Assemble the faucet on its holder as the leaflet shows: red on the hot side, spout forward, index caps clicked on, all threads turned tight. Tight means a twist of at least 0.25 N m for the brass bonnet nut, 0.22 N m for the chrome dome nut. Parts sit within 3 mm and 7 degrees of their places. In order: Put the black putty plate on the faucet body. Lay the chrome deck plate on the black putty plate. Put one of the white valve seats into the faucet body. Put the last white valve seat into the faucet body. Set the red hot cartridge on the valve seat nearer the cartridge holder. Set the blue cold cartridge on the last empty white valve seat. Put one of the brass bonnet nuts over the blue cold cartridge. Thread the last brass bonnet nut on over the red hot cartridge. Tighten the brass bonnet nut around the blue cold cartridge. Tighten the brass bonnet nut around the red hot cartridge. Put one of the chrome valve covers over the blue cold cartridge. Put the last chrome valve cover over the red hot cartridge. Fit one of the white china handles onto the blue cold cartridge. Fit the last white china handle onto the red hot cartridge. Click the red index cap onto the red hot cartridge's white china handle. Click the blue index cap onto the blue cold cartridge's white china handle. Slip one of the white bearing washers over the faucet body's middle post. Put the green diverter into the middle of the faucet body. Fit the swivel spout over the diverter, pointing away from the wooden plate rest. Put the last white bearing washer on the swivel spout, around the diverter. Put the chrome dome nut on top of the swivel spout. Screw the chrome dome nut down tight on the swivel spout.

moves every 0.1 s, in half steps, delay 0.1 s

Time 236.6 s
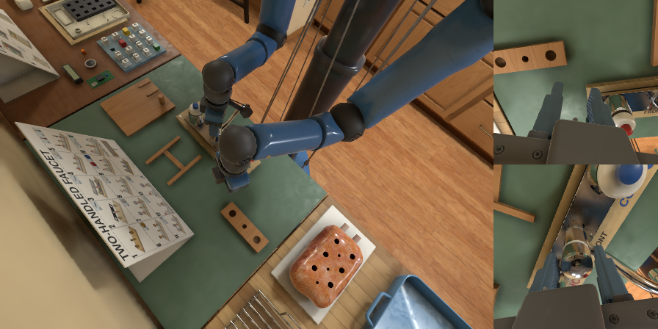C565 R501681359500600500497500600044e540642425 L512670307500600500457500590032e583630339

R500498500500390500500
R500500500500390500500
R500500500500390500500
R500500500500392500500
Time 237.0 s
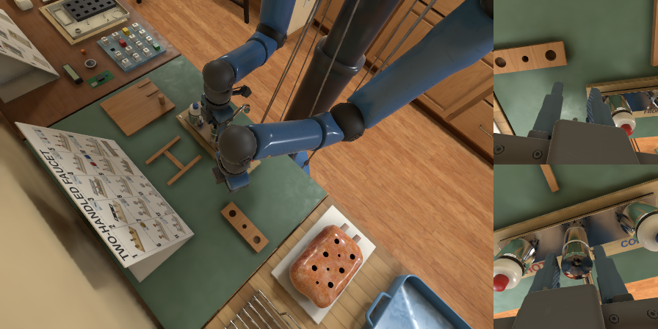C565 R501681359500600500424500565044e541642425 L512670307500600500457500590032e583630339

R500498500500392500500
R499498502500390500500
R500500500500390500500
R500500500500392500500
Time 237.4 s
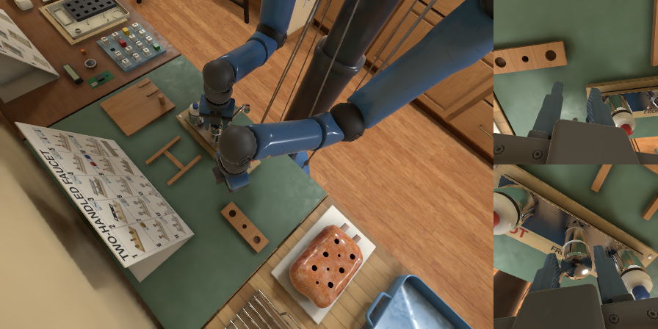C565 R501681359500600500401500488044e541642425 L512670307500600500457500590032e583630339

R500498500500392500500
R500498500500390500500
R500500500500390500500
R502500501500392500500
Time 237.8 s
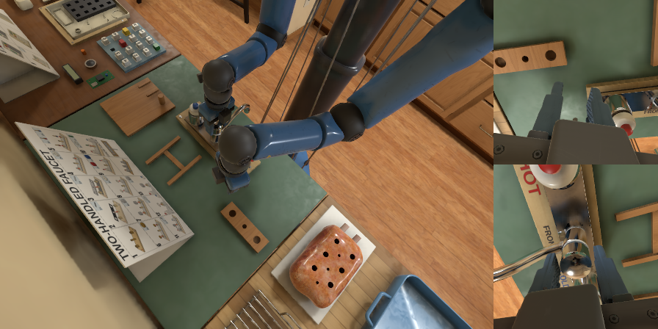C565 R501680359500600500442500418044e541642425 L512670307500600500457500590032e583630339

R502500501500392500500
R500500500500390500500
R500498500500390500500
R500498500500390500500
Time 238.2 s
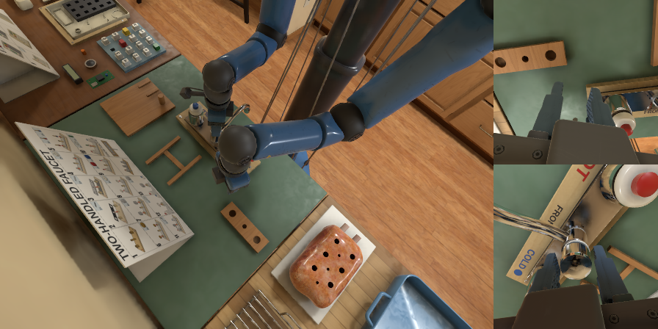C565 R501681359500600500522500402044e540642425 L512670307500600500457500590032e583630339

R500500500500398500481
R500500500500438500500
R500500500498478499500
hold
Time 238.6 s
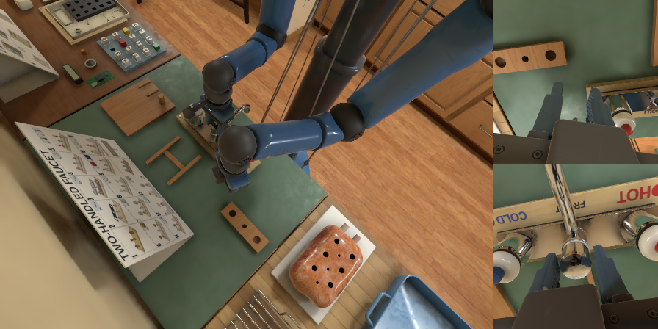C565 R501680359500600500572500431044e540642425 L512670307500600500457500590032e583630339

hold
hold
R502498501500508500500
R502498501500548500500
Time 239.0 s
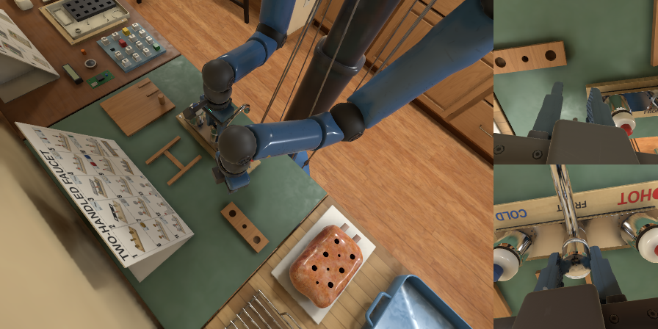C565 R501681359500600500572500431035e541642425 L512670307500600500457500590032e583630339

R502500501500588500500
R502500501500606500500
R502500501500608500500
R502500501502608501500
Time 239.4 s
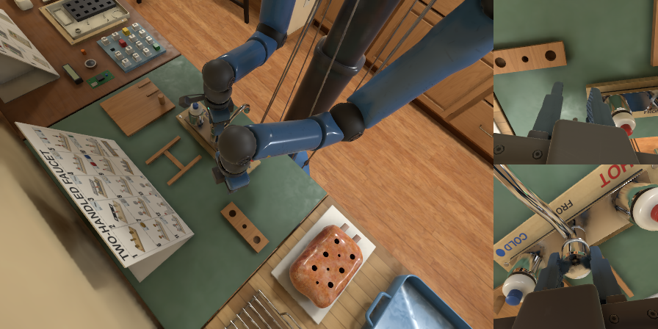C565 R501681359500600499515499401035e541642426 L512670307500600500457500590032e583630339

R502500501502610501500
R502500499500610500500
R502500499500610500500
R502500499500610500500
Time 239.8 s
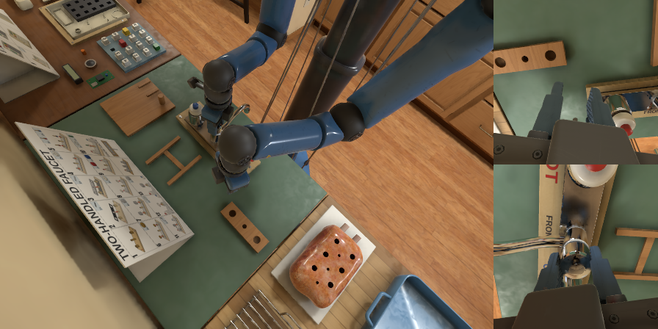C565 R501681359500600500437500422035e541642426 L512670308500600500457500590032e583630339

R501500498500610500500
R501500498500608500500
R501500498500610500500
R501500498500610500500
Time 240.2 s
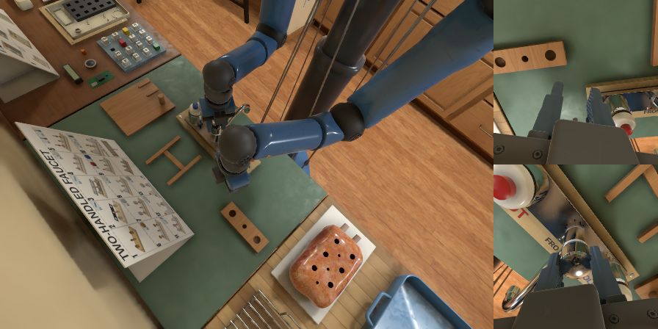C565 R501681359500600500400500494035e541642425 L512670308500600500457500590032e583630339

R501500498500610500500
R501500498500610500500
R501500498500610500500
R501500498500608500500
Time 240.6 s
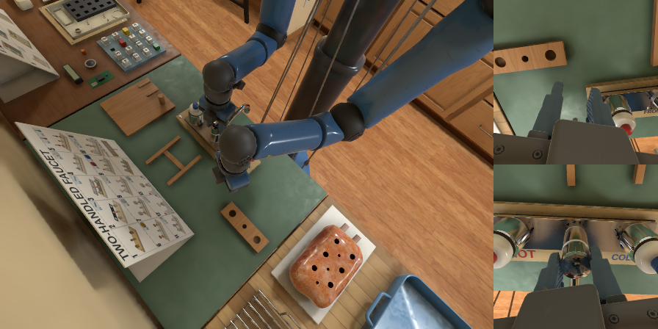C565 R501681359500600500429500570035e540642425 L512670308500600500457500590032e583630339

R501500498500608500500
R501500498500610500500
R500500500500610500500
R500500500500610500500
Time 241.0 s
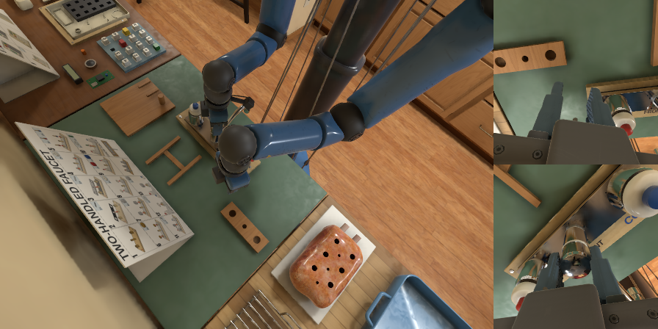C565 R501681359500600500504500600035e541642425 L512670308500600500457500590032e583630339

R500500500500610500500
R500500500500610500500
R500500500500608500500
R500500500500610500500
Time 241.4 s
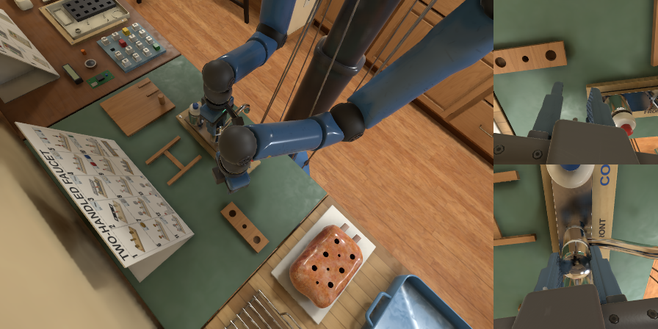C565 R501681359500600500576500565035e541642425 L512670307500600500457500590032e583630339

R500500500500610500500
R500500500500608500500
R500500500500602500500
R500500500500564500500
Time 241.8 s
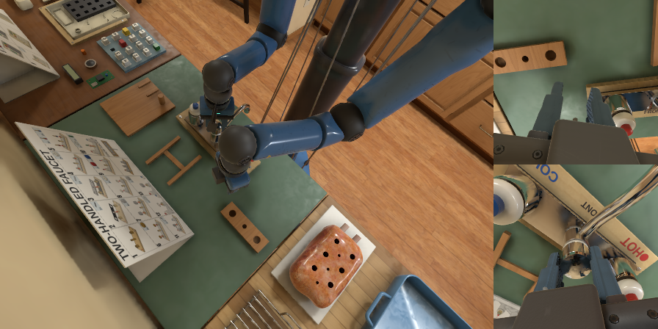C565 R501681359500600499599500488035e541642426 L512670307500600500457500590032e583630339

R500500500500522500500
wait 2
R500500500500500500510
R500500500500500500508
hold
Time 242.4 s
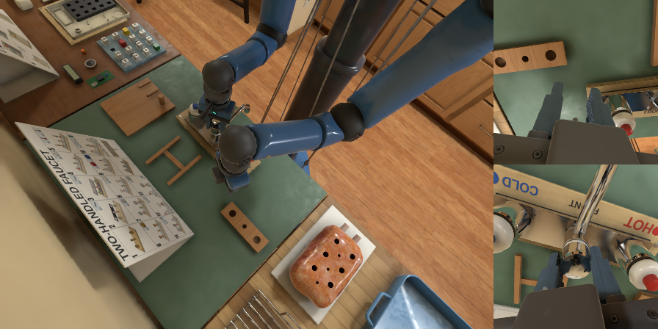C565 R501681359500600499595500469035e541642426 L512670307500600500457500590032e583630339

hold
hold
hold
R502498501500492500500
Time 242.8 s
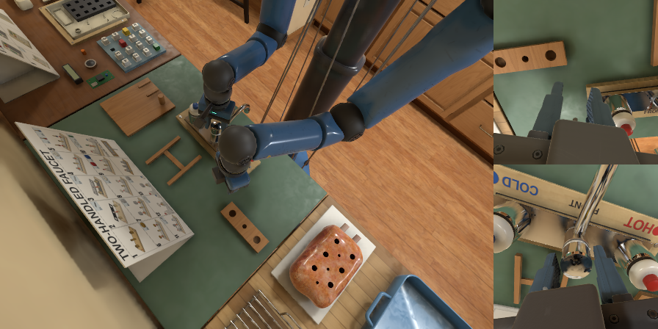C565 R501681359500600499595500469043e541642426 L512670307500600500457500590032e583630339

R502498501500454500500
R500500500500412500500
R500500500500394500500
R500500500500392500500
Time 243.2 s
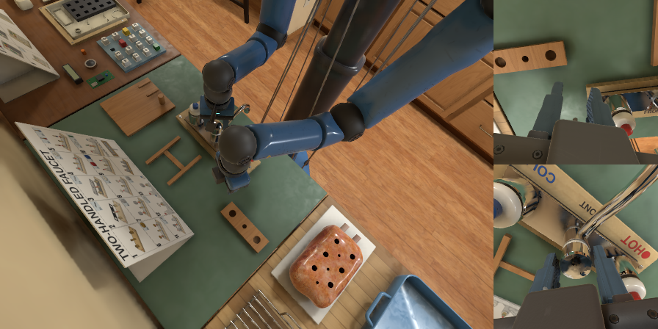C565 R501681359500600500597500524043e541642426 L512670307500600500457500590032e583630339

R500500500500390500500
R500498500500390500500
R500498500500390500500
R500500500500390500500
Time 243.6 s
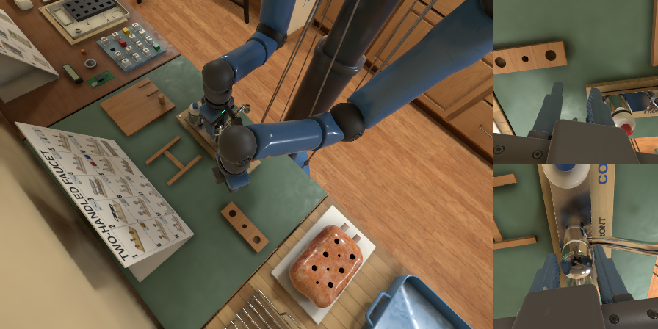C565 R501681359500600500547500588043e540642425 L512670307500600500457500590032e583630339

R500500500500392500500
R500500500500392500500
R502500501500390500500
R501500502500390500500
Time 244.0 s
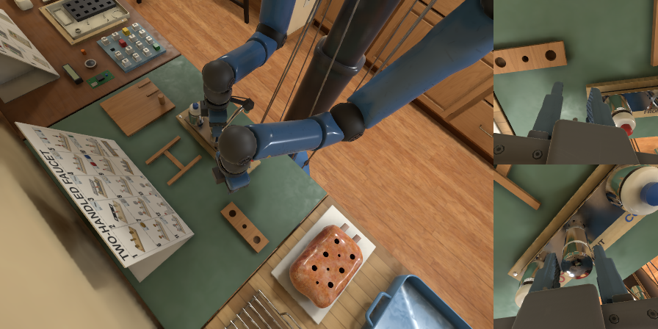C565 R501681359500600500467500594043e540642425 L512670307500600500457500590032e583630339

R499498502500392500500
R500498500500390500500
R500500500500390500500
R500500500500392500500
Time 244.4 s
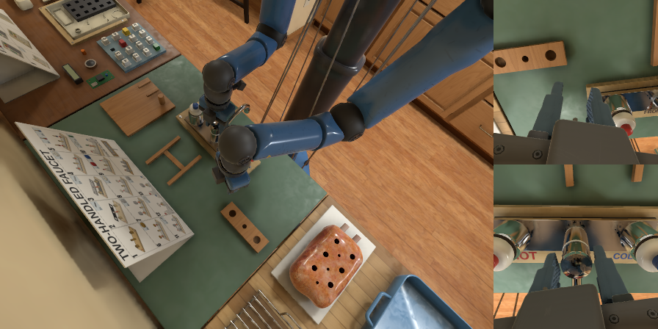C565 R501681359500600500408500539043e541642425 L512670307500600500457500590032e583630339

R500500500500392500500
R500500500500390500500
R500500500500390500500
R500498500500392500500
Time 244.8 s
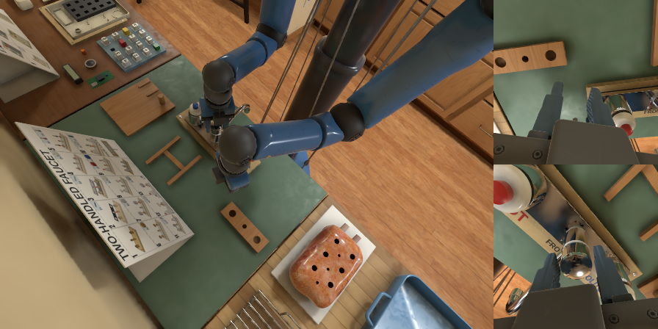C565 R501681359500600500409500458043e541642425 L512670307500600500457500590032e583630339

R500498500500390500500
R500500500500390500500
R500500500500392500500
R500500500500392500500
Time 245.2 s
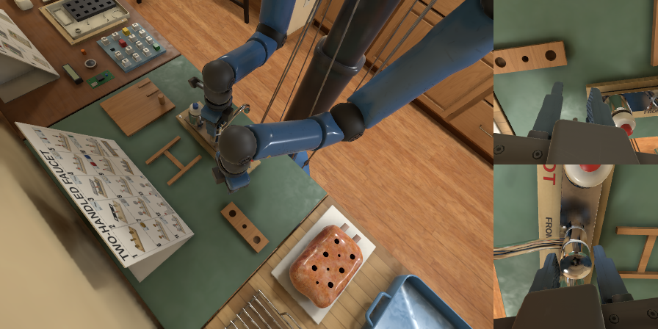C565 R501681359500600500470500405043e540642425 L512670307500600500457500590032e583630339

R500500500500390500500
R502498501500390500500
R502498501498390499500
R500500500498398499481
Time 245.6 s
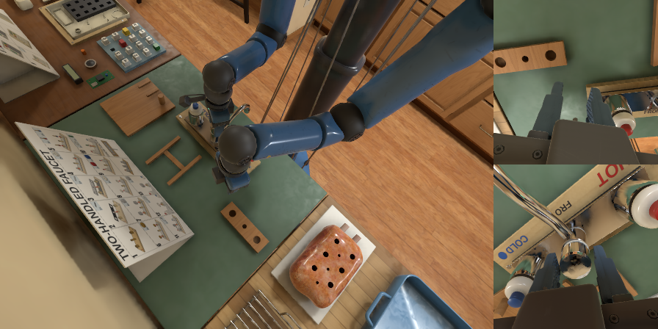C565 R501681359500600500550500414043e541642425 L512670307500600500457500590032e583630339

R500500500500438500500
R500500500500478500500
hold
hold
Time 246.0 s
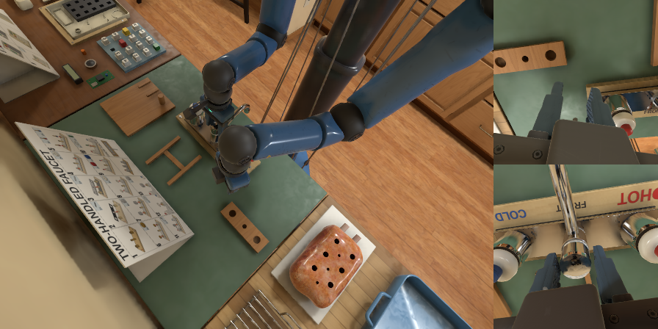C565 R501681359500600500573500431035e541642425 L512670307500600500457500590032e583630339

hold
R502500501500508500500
R502500501500546500500
R502500501500588500500
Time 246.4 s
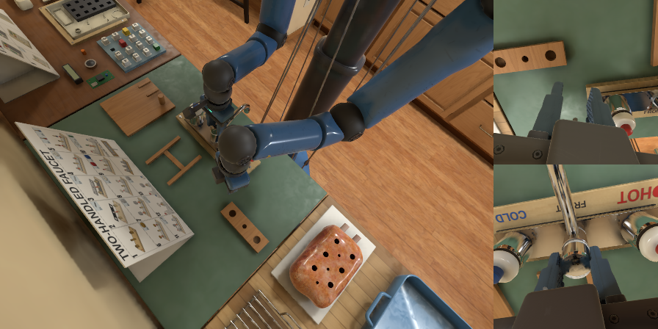C565 R501681359500600500562500421035e541642426 L512670307500600500457500590032e583630339

R502500501500606500500
R502500501500610500500
R502500501500610500500
R502500501500610500500
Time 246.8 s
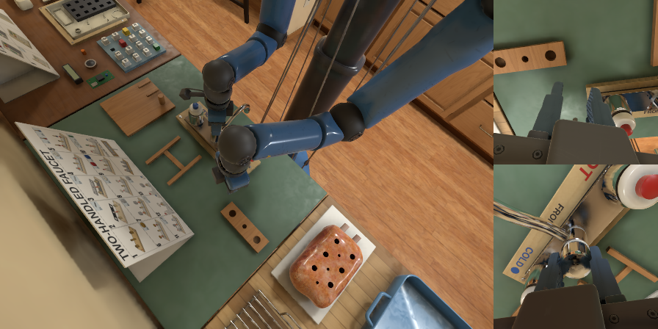C565 R501681359500600500484500401035e541642426 L512670307500600500457500590032e583630339

R502500499500608500500
R502500499500608500500
R502500499500610500500
R501500498500610500500
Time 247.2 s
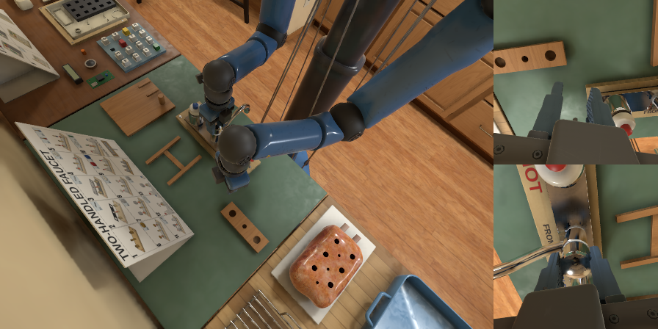C565 R501681359499600500416500445035e541642426 L512670308500600500457500590032e583630339

R501500498500610500500
R501500498500608500500
R501500498500608500500
R501500498500610500500
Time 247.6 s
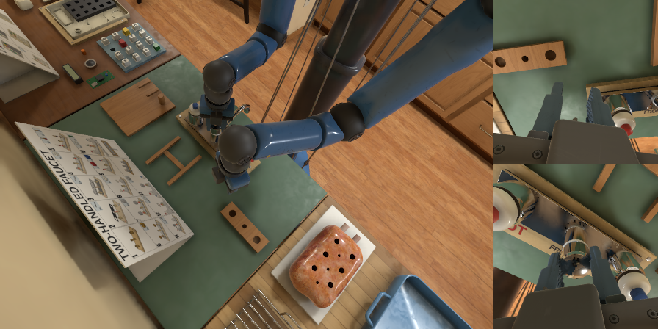C565 R501681359500600501403500524035e541642425 L512670308500600500457500590032e583630339

R501500498500610500500
R501500498500610500500
R501500498500610500500
R501500498500610500500
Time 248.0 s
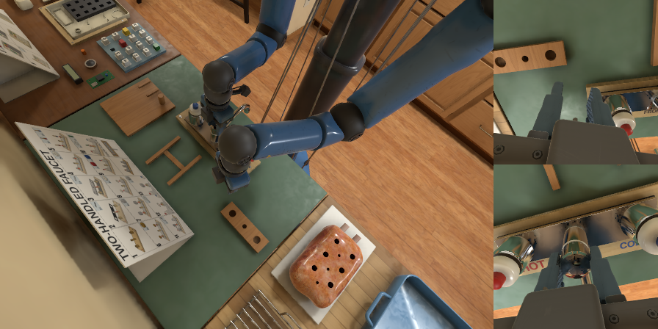C565 R501681359500600501453500588035e540642425 L512670308500600500457500590032e583630339

R501500498500610500500
R500500500499610502500
R500500500499610502500
R500500500500610500500
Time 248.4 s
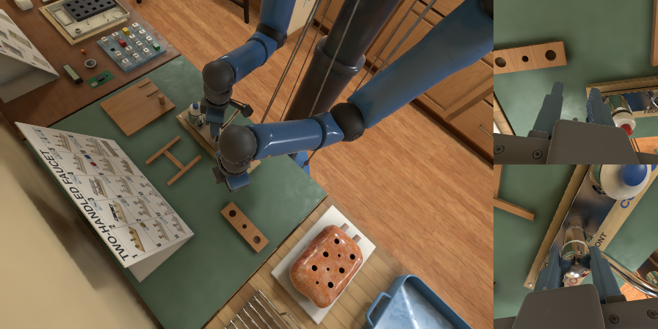C565 R501681359500600500534500594035e541642426 L512670307500600500457500590032e583630339

R500500500500610500500
R500500500500608500500
R500500500500608500500
R500500500500610500500
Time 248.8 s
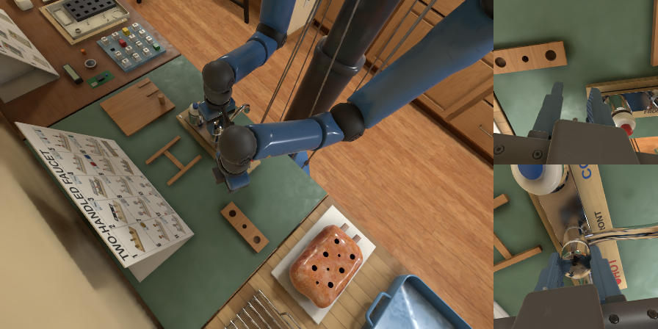C565 R501681359500600500592500539035e541642425 L512670307500600500457500590032e583630339

R500500500500610500500
R500500500500602500500
R500500500500564500500
hold
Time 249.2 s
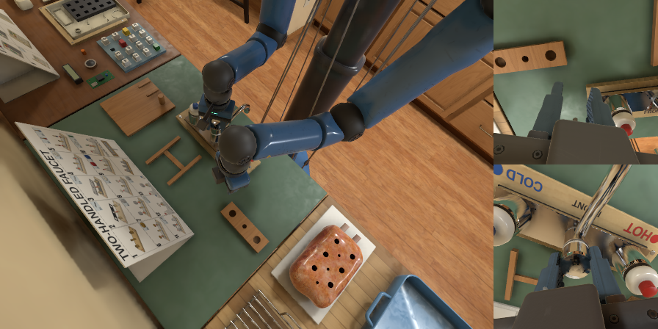C565 R501681359500600500596500471035e541642426 L512670307500600500457500590032e583630339

hold
hold
R500500500500500500510
R500500500500500500509
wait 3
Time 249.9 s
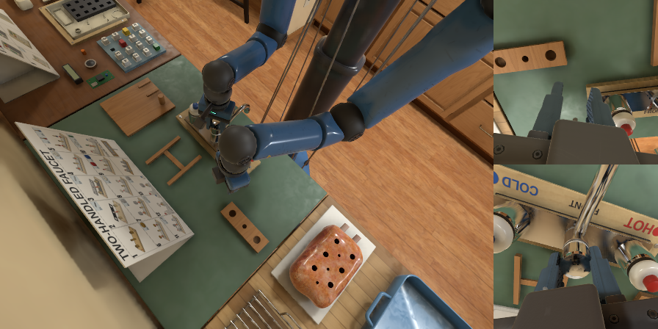C565 R501681359500600500595500470044e541642425 L512670307500600500457500590032e583630339

hold
R502500501500476500500
R502500501500432500500
R500498500500400500500
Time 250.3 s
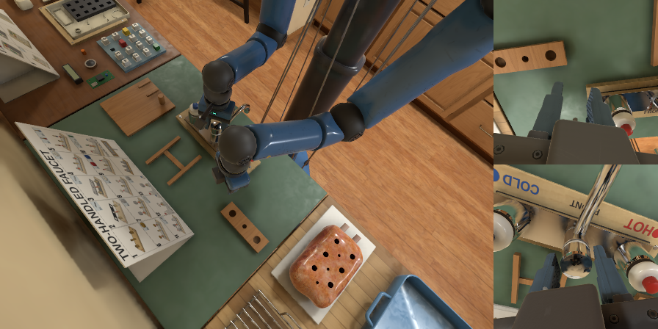C565 R501681359500600500599500484044e541642426 L512670307500600500457500590032e583630339

R500498500500392500500
R500500500500392500500
R500500500500390500500
R500500500500390500500
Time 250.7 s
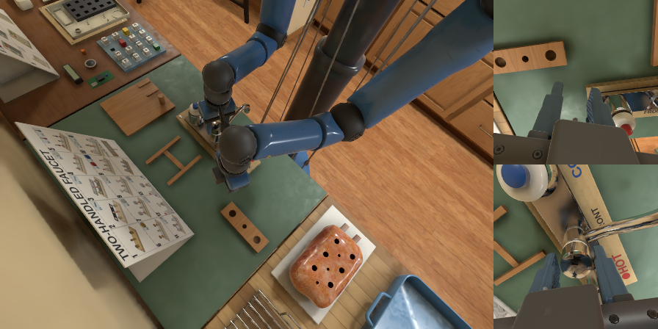C565 R501681359500600500579500561044e541642425 L512670307500600500457500590032e583630339

R500500500500390500500
R499500502500390500500
R501498502500392500500
R502498501500392500500
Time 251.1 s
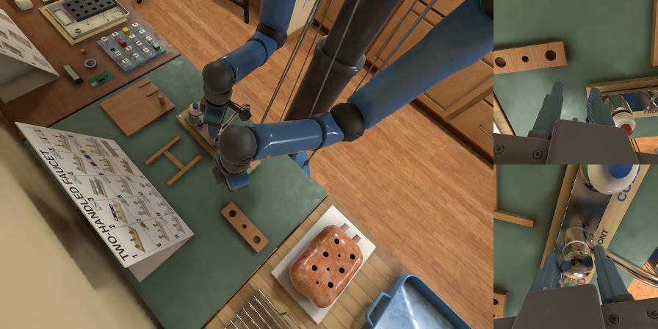C565 R501681359500600500508500600044e541642426 L512670307500600500457500590032e583630339

R500500500500390500500
R500500500500390500500
R500500500500392500500
R500500500500390500500
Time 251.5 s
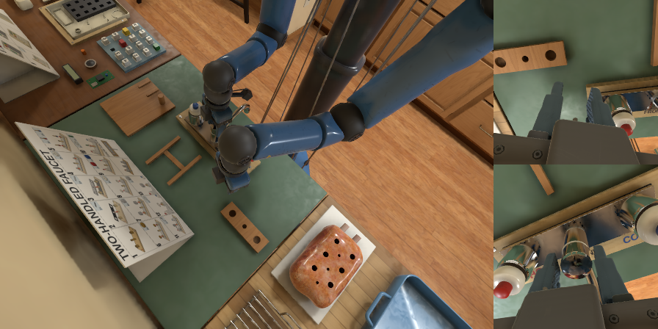C565 R501681359500600500432500573044e541642426 L512670307500600500457500590032e583630339

R500500500500390500500
R500498500500392500500
R500498500502392501500
R500500500502390501500
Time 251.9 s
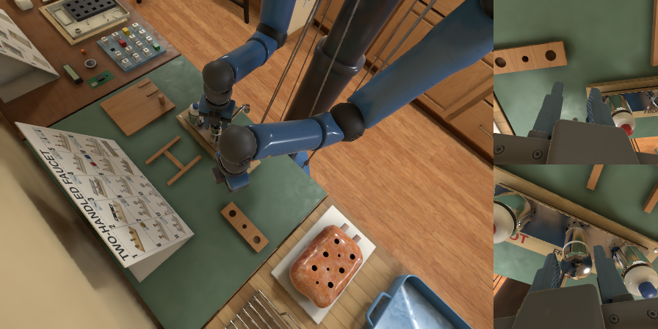C565 R501681359500600500400500499044e541642425 L512670307500600500457500590032e583630339

R500500500500390500500
R500500500500390500500
R500500500500390500500
R500498500500390500500
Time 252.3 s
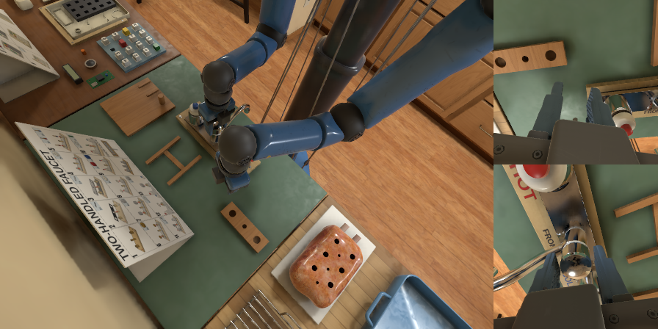C565 R501681359500600500434500425044e540642425 L512670307500600500457500590032e583630339

R500498500500392500500
R502500501500392500500
R502500501500390500500
R500500500500390500500
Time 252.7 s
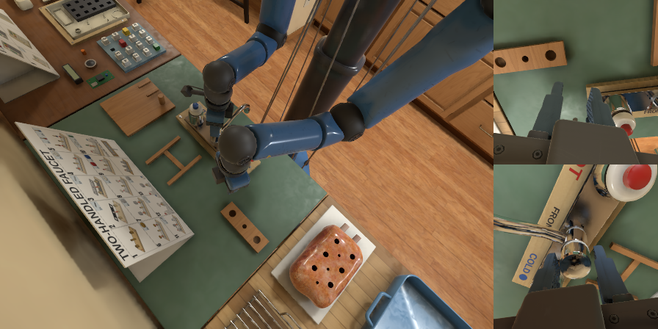C565 R501681359500600500511500401044e541642426 L512670307500600500457500590032e583630339

R500500500500392500500
R500500500500416500481
R499498502500460500500
R499498502500490500500
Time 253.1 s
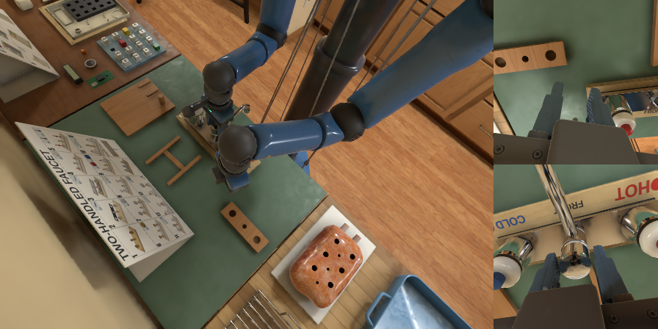C565 R501681359500600500572500430044e541642426 L512670307500600500457500590032e583630339

hold
hold
hold
R500500500500526500500
